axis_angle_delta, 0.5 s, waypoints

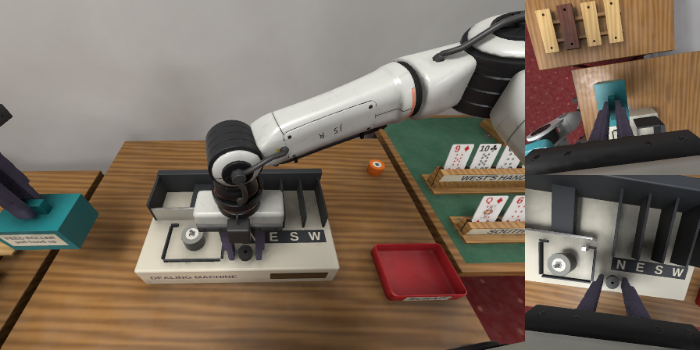R 358 -21 84, 0 0 -100, -18 -98 0, 42. L 430 302 227, 0 0 -100, 99 -17 0, 13. Base. Head -11 47. Camera 148 -15 528, 67 -13 -73, -19 -98 0

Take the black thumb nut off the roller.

right position: 0.1 0.5 3.0; rotation: -0.17 0.20 0.97 0.7; gripper: 6.0
left position: 0.0 0.0 -0.1; rotation: -0.12 -0.18 -0.98 0.2; gripper: 0.0
base: 0.0 0.0 0.0
head: -0.9 -0.3
